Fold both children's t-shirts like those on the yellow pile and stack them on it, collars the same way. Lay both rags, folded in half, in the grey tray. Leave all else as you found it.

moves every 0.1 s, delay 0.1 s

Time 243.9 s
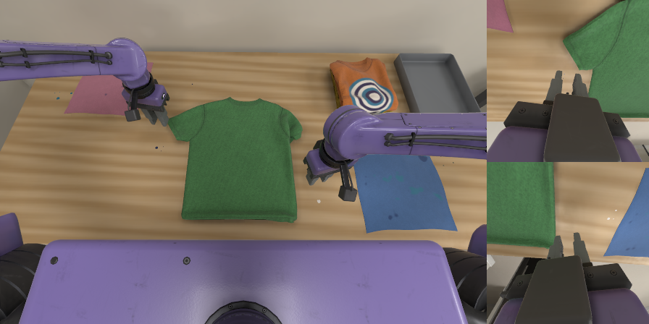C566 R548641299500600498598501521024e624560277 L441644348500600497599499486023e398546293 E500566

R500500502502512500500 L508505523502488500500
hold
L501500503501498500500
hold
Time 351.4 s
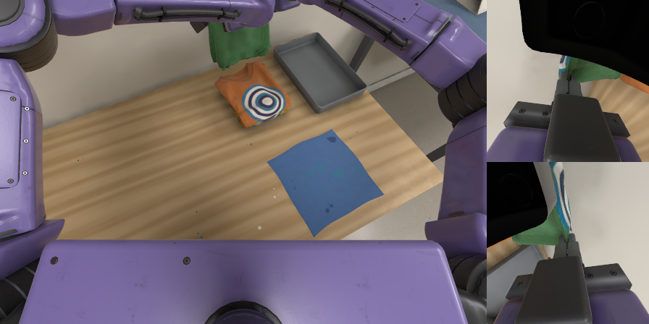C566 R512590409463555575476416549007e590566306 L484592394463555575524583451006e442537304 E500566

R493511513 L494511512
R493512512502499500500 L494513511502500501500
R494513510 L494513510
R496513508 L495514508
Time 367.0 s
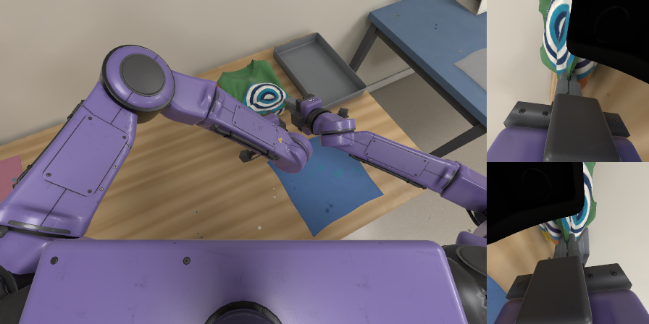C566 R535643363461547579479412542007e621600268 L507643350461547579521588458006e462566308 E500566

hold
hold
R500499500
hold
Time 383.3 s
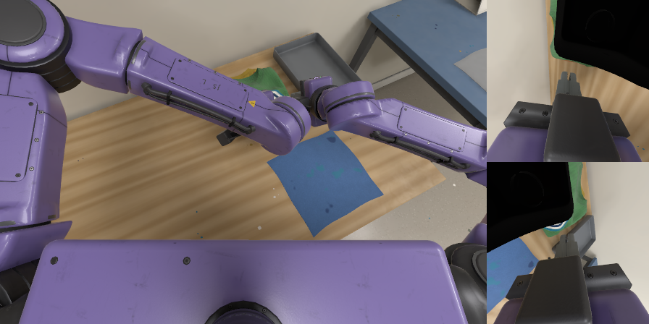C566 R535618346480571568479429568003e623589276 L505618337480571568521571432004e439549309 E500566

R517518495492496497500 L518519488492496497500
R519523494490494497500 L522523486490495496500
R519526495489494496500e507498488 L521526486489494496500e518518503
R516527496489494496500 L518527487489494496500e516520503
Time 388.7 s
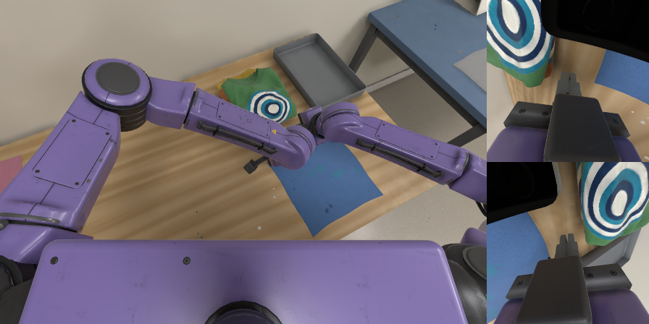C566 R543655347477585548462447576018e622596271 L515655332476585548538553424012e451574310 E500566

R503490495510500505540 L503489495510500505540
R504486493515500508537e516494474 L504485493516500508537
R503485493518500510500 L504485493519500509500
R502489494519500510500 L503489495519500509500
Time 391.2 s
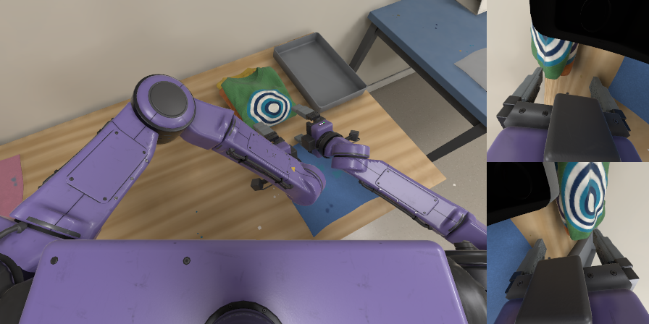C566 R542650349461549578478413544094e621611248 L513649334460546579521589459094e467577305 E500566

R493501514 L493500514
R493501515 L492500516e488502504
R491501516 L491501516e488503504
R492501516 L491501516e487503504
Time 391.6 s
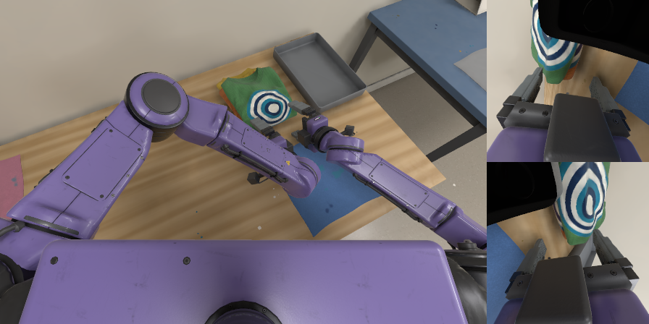C566 R540650354461550577477413544094e618615251 L511650339460547579521588458094e464577307 E500566

R492501516 L492501516
R492501515 L492500516
R493500514 L493500515
R493500513 L493499514
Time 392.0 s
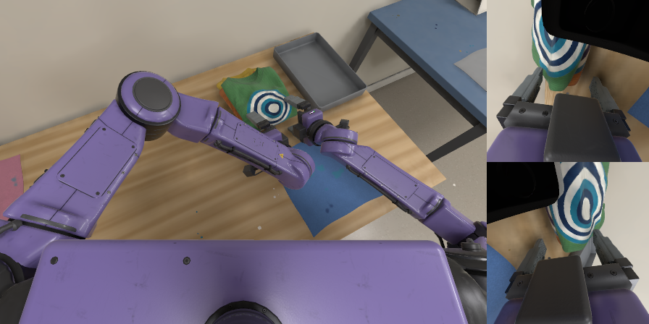C566 R537651359461550577477413544094e615617255 L509650344460547579521588458094e461577308 E500566

R493500512 L493500512
R494500512 L494500512
R494500511 L494500511
R495500511 L495500511
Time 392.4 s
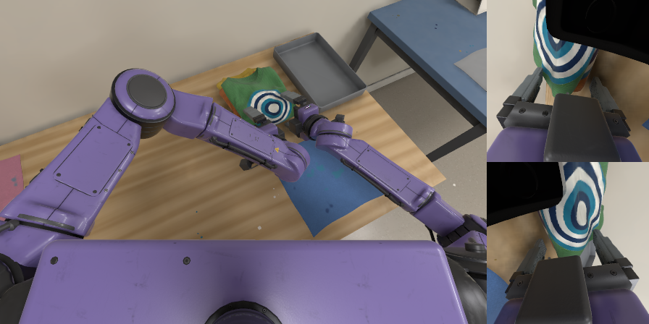C566 R535651363461550577477413544094e613618259 L507650348460547579521588458094e459577308 E500566

R495500510 L495499510
R496500507 L496500507
Le495502501
hold
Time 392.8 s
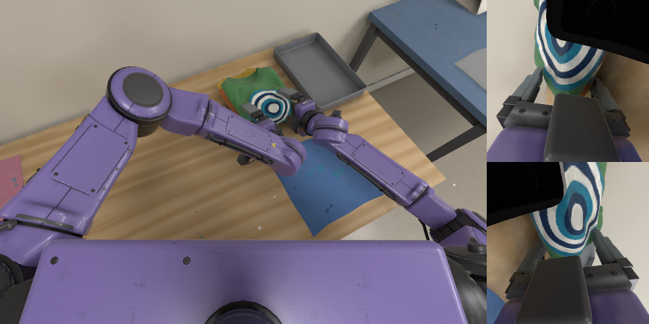C566 R533651366461550577477413544094e611619261 L505650351460547579521588458094e458576309 E500566

hold
hold
R500500501500500500495 L500500500500500500495
hold
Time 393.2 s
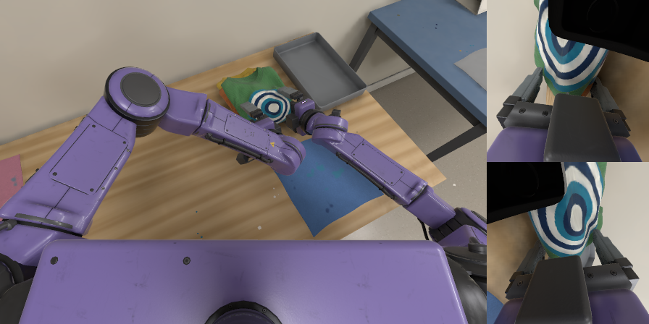C566 R533650366461550577477413544094e611619261 L505650351460547579521588458093e457577309 E500566

R500500501500500500495 L500500500500500500495
hold
R500500500500500500495 L500499500500500500495
hold
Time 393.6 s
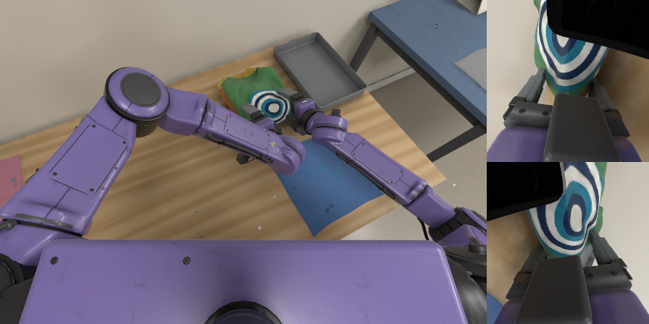C566 R533650366461550577477413545079e611619261 L505650351460547579521588458079e457577309 E500566

R500500500500500500495 L500499500500500500495
L500500500
R500500500500500500495 L500500500500500500495
hold
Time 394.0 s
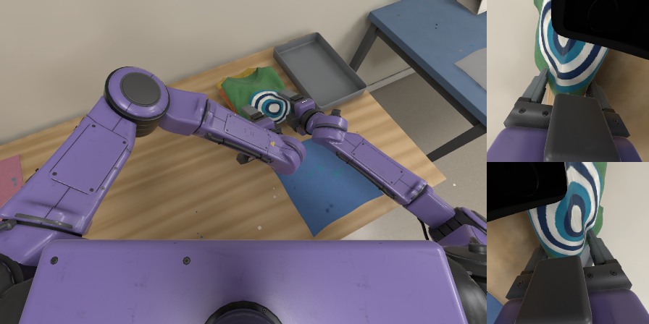C566 R533650366461550577477413545069e611619261 L505650351460547579521588458069e457577309 E500566

R500500500500500500495 L500500500500500500495
hold
R499499500500500500495 L500500500500500500495
hold
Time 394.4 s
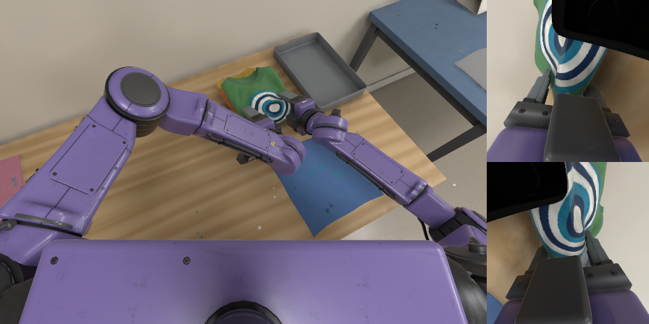C566 R533651366461550577477413545059e611619261 L505650351460547579521588458059e457577309 E500566

R499499500500500500495 L500500500500500500495
R500500500
R500500500500500500495 L500500500500500500495
hold
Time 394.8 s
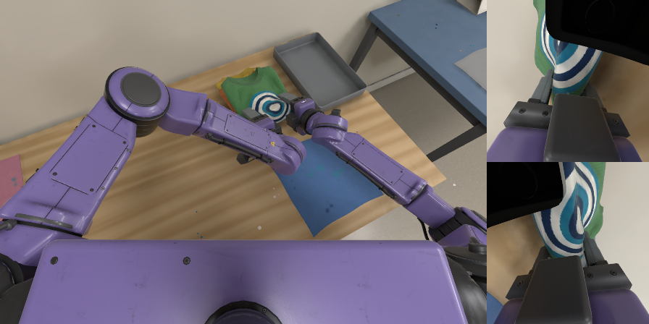C566 R533650366461550577477414545050e611619262 L505650351460547579521588458049e457577309 E500566

R500500500500500500495 L500500500500500500495
hold
R500500500500500500495 L499500500500500500495
hold
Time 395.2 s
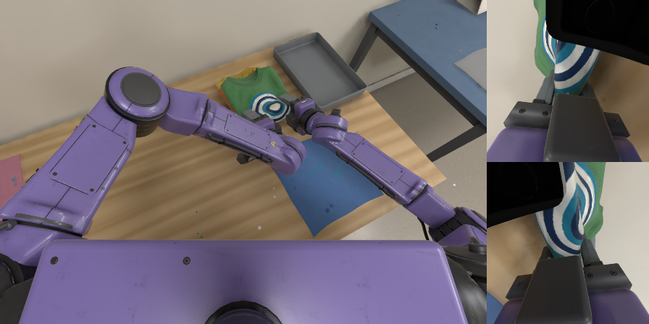C566 R533650366461550577477414545040e611619262 L505650351460547579521588458040e457577309 E500566

R500500500500500500495 L499500500500500500495
hold
R500500500500500500495 L500500500500500500495
hold
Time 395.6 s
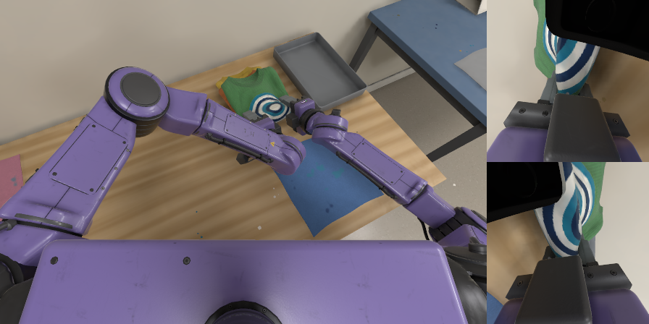C566 R533650366461550577477414545032e611619262 L505650351461547579521588458031e457577309 E500566

R500500500500500500495 L500500500500500500495
hold
R500501500500500500495 L500500500500500500495
hold
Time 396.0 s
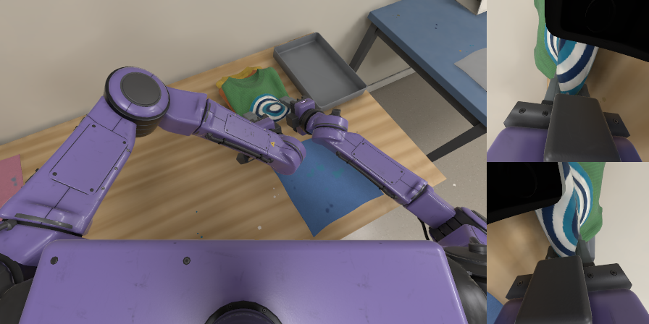C566 R533650366461550577477413544025e611619262 L505650351461547579521588458024e457577309 E500566

R500501500500500500495 L500500500500500500495
hold
R500501500500500500495 L500501500500500500495
hold
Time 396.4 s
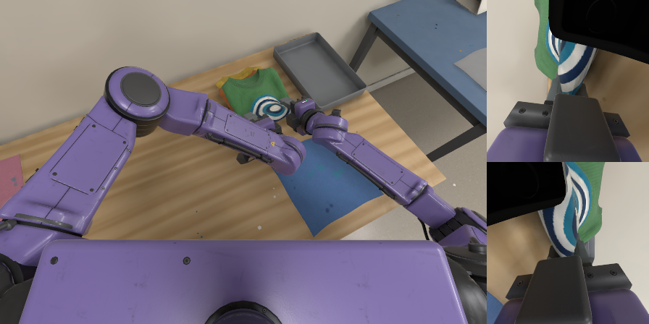C566 R533650366461550577477413544021e611619261 L505649351461547579521588458020e457577309 E500566

hold
R500502501499500500495
L499501500500500500495
R500502501499500500504
L499501500500500500504
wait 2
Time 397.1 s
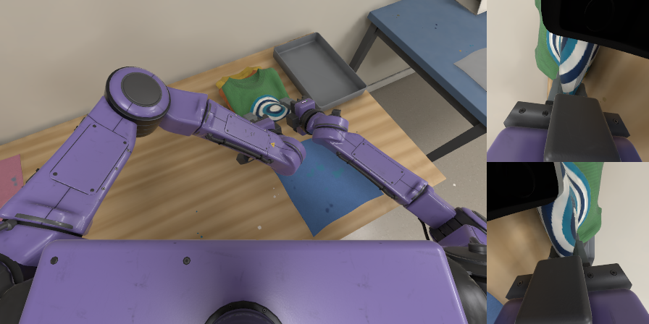C566 R533650366460549577478413544020e611619262 L505649351461546580521589459019e457577309 E500566

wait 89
R500496501 L500495501
R499489502e504491507 L499489502
R499483504e506488511 L498482503
R498479505500500499504e507485514 L497479504
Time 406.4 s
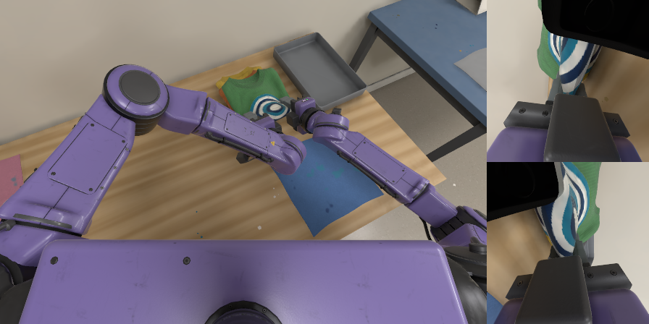C566 R533648366461550577478413545019e612617263 L505647351461546579521589458018e457575309 E500566

R497477506e506484515 L497477505500500500504
R496476507e504486515 L497476507
R496476508e502488514 L496476508
R495476509e501487516 L495475509
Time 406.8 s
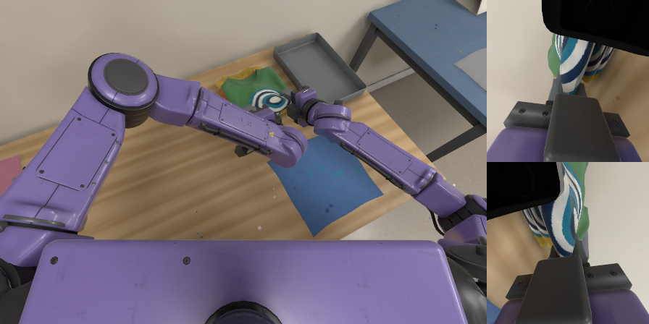C566 R532641369461550577477413545018e614612268 L504640353461547579521588458018e454570310 E500566

R494474511e501485518 L494474510
R493473513e499486520 L494472512
R492472516 L492472515
R490471519 L491470518e484486501
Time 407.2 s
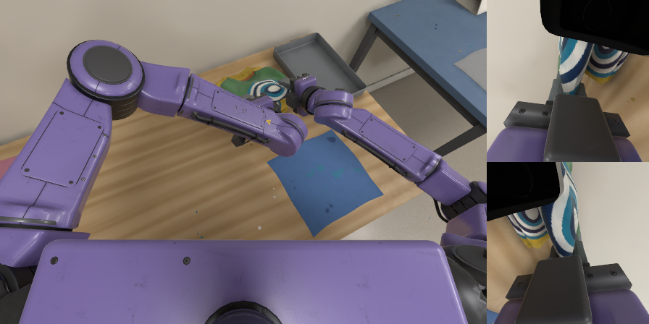C566 R530632372461550577477413544018e613608273 L502631357461547579521588458018e450565310 E500566

R490471521 L490471520e483488501
R489473521e489489523 L490471520
R489474520e491485523 L489473520
R490476520e491485522 L490475519500500500500
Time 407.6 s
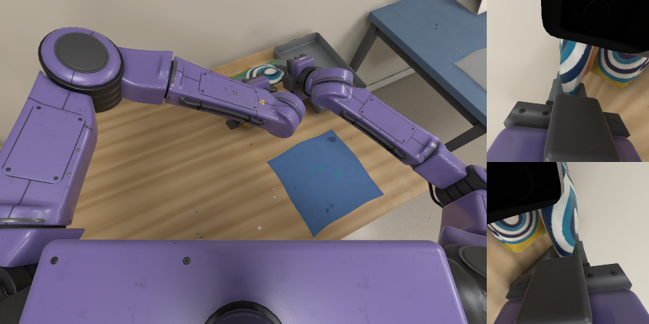C566 R526623379461550577477414545018e610605281 L499622363461547579521588458018e445561311 E500566

R491477520 L490476519
R491479519 L491478518
R491480519 L491479518
R491482518 L491481517
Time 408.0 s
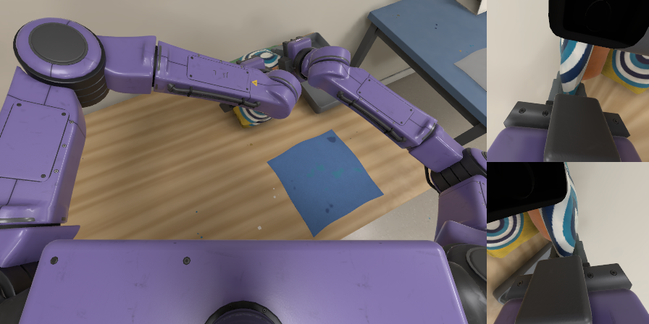C566 R523616385461550577477414545018e606601287 L496615369461547579521588458018e441558310 E500566

R493487513 L493487512
L496493507
hold
L500498500
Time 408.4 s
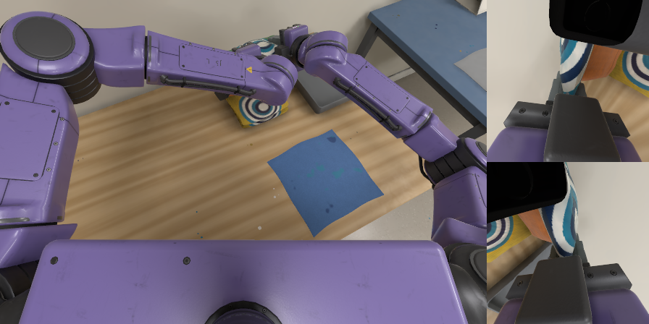C566 R522613389461550577477414545018e604600290 L494612373461547579521588458018e440556310 E500566

hold
hold
hold
hold
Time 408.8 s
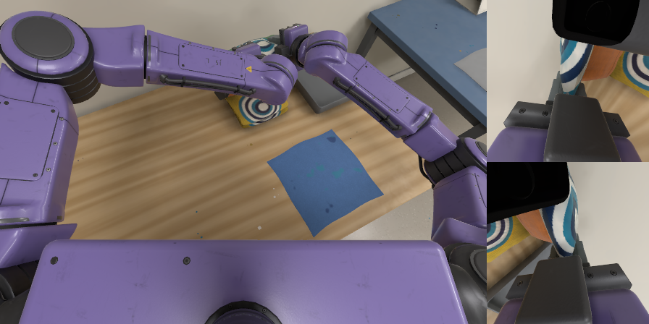C566 R522613389461550577477413545018e604600290 L494611373461547579521588458018e439556310 E500566

hold
hold
hold
hold
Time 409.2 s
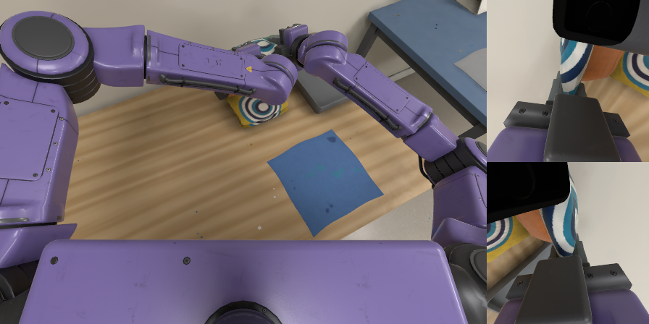C566 R522613389461550577477413545018e604600290 L494611373461547579521588458018e439556310 E500566

hold
hold
hold
hold
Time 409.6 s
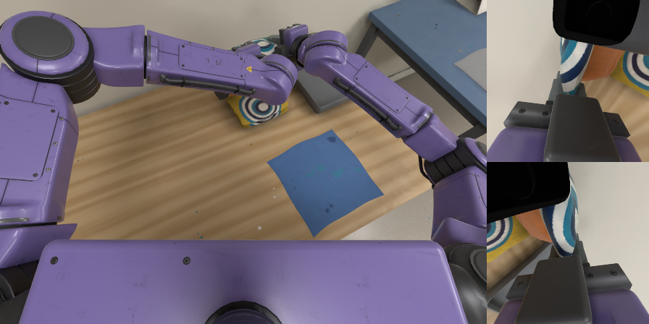C566 R522613389461550577477413545018e604600290 L494611373461547579521588458018e439556310 E500566

hold
hold
hold
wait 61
R500491502500501501500 L499493503
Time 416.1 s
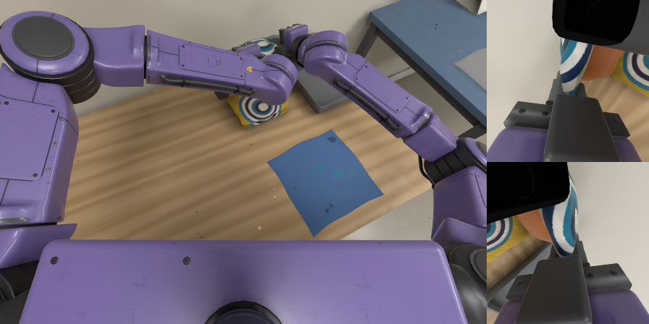C566 R522613389461550577477413545018e604600290 L494611373461547579521588458018e439556310 E500566

R500482505501501501500 L498487507
R499477508e495495506 L496483510499500499500e494497499
R497480509501501501500 L495485512
R495485512 L493488515
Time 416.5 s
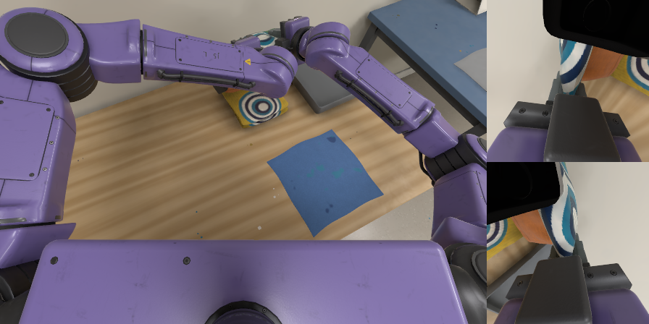C566 R521608391461549578478413544018e603598292 L493607375461548578522588457018e438555310 E500566

R493489515 L491492517
R491492519 L490493520499500500500
R490495521500500500500 L489495521
R489496522 L489496521499500499500
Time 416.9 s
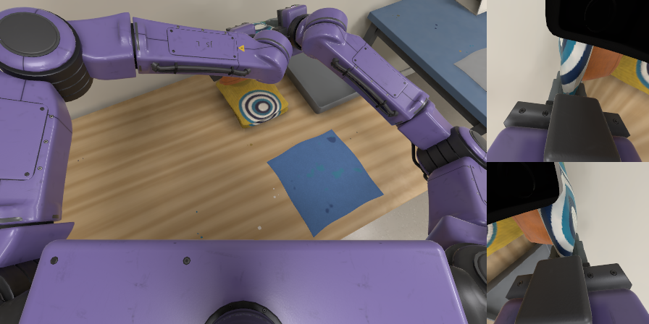C566 R519605396461549578479413544018e598597296 L490605381461549578522587456018e436555310 E500566

R489497521499500499500 L489497521e495506501
R490499519 L489499519
R491500518e482498510 L490501518
R492503516e483500508 L491502516
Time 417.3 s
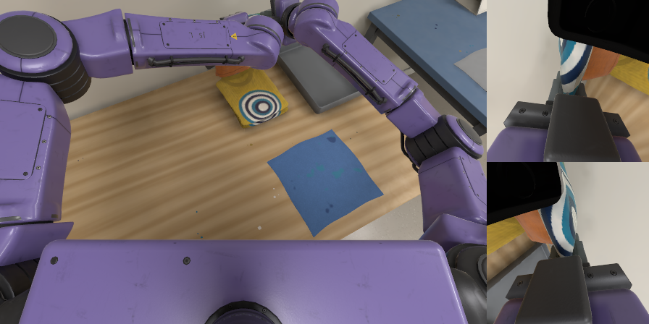C566 R515605403462550577478414545018e592595300 L487604388461550578523587456018e435556310 E500566

R493503515 L492504515
R495505513 L494505512
R495506510 L495507509
R497507506 L497508505
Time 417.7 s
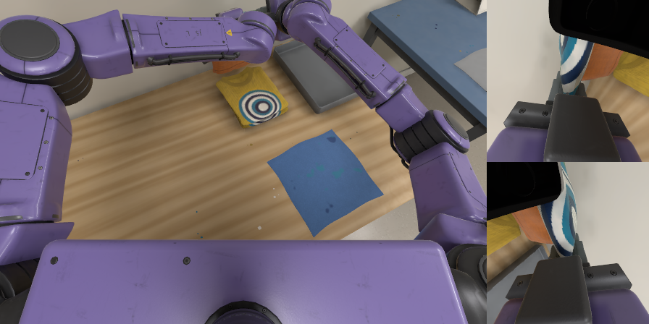C566 R513606407462550577478414545018e588595302 L485606392461550578523587456018e435557310 E500566

R499508502 L499508502
R500509500 L500509501
R501511499 L500510500
R501512499 L500512500
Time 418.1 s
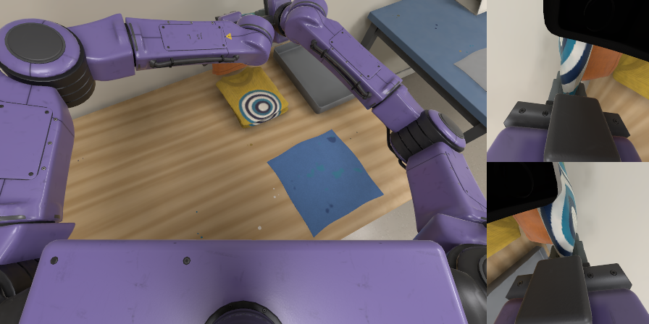C566 R513609408462550578478413545018e587595302 L485609393461550578523587456018e435559310 E500566

R500512500 L500512499
R500509500 L500509499
L500505499
hold
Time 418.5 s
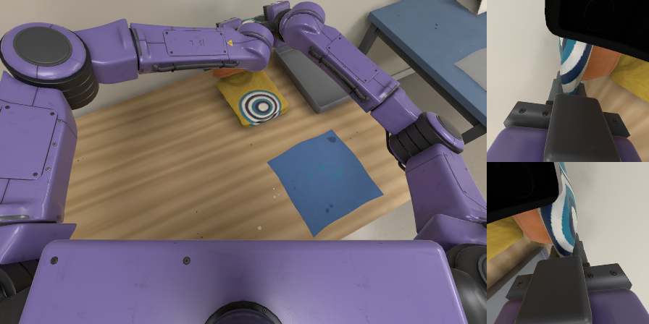C566 R513612408462550578478413545018e587596301 L485612393461550578523587456018e436560310 E500566

hold
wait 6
R501501498 L500501498
R502503495e503506496 L501503496
R503505493 L503505493
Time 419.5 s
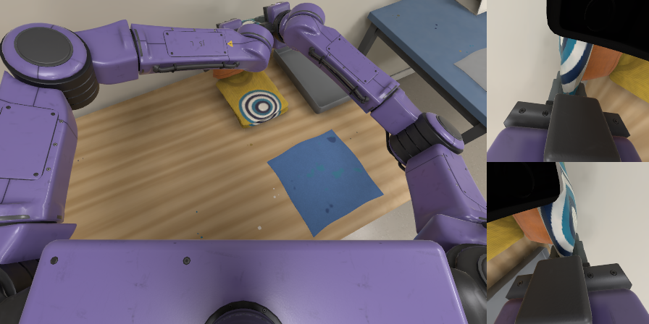C566 R513613408462550578478414545018e588597301 L485613393461550578523587456018e436560310 E500566

R504506491 L504506491
R506507489 L506508488e502506501
R507510486 L506510486
R508512484 L508512484
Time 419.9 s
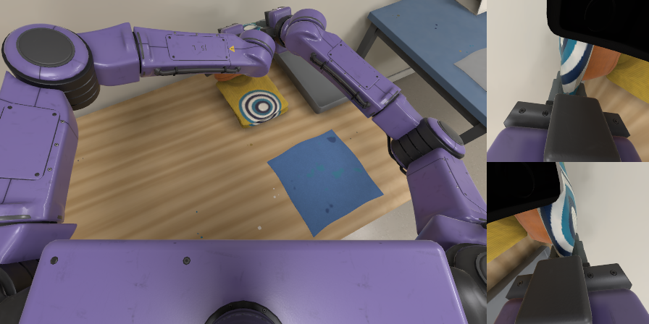C566 R514615405462550578478413545018e590599299 L486615390461550578523587456018e436562311 E500566

R508513483 L508513483
R509515481 L509515481
R509515480 L510516480
R510516479e516512483 L510517479
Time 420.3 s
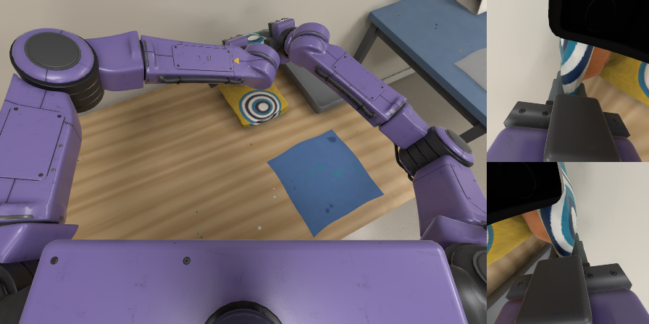C566 R517619399462550578478413545018e596601295 L489619384461550578523587456018e438563311 E500566

R510516479 L510517479
R510517480 L509516480e507510501
R509517482 L509516482
R508516484 L508516483
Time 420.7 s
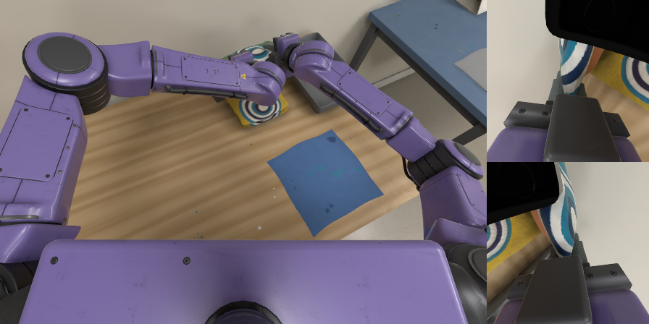C566 R520624394462550578478413545018e599604291 L492624379461550578523587456018e439564311 E500566

R507515485 L508515485
R507515485 L507515485
R507515485 L507515486
R507516486 L507516486
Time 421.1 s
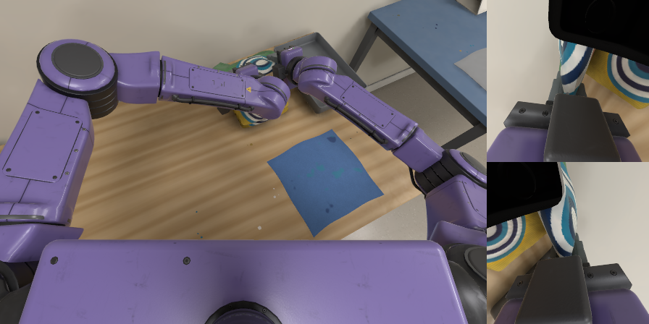C566 R523629388462550578478413545018e604606286 L495629373461550578523587456018e442567311 E500566

R507516486 L507517486e506511499
R506517486 L506517486
R506517486 L506517486
R505517487 L506516487
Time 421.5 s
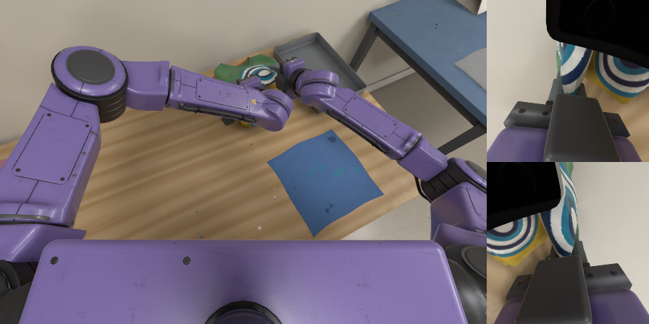C566 R525635384462550578478413545018e607608282 L497635369461550578523587456018e445571311 E500566

R505516488 L506515488
R505515490e504507488 L505514490
R504513491501500501500 L504514491
R504512492 L504513492
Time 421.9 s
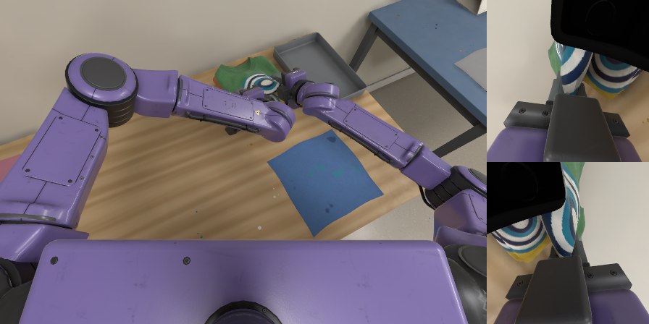C566 R527640380462550578478413545018e608610278 L499640365461550578523587456018e447573311 E500566

R504511493 L503511493501500501500
R503510494501500500500 L503510494
R502509495501500500500 L502509495e505509499
R502506497 L501506497501500500500e501507499
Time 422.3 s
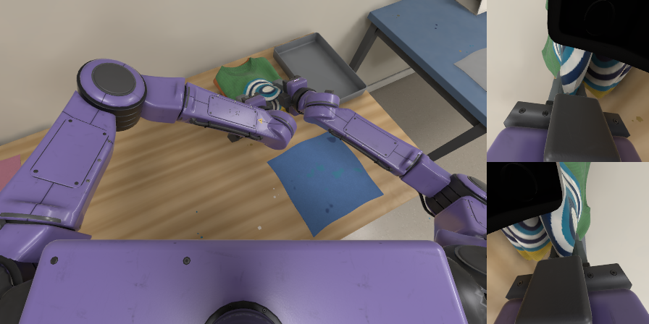C566 R528644378461549578479413544018e609612276 L500644363461549578522587456018e449575310 E500566

R501503499 L500503498
L500501499
hold
hold
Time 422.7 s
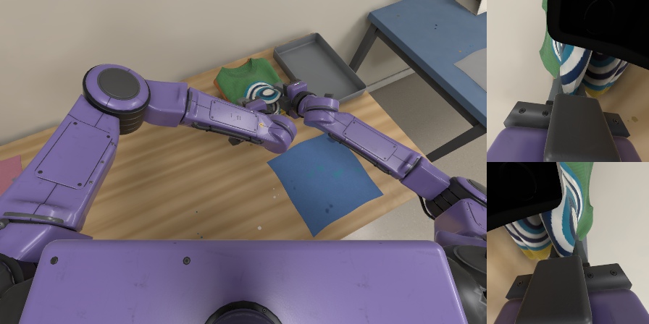C566 R528645377461548578479413544018e609612275 L500645362461548578522588457018e449577310 E500566

hold
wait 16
R501500497 L501500497
R502501495 L502501495
R503501493 L503501493
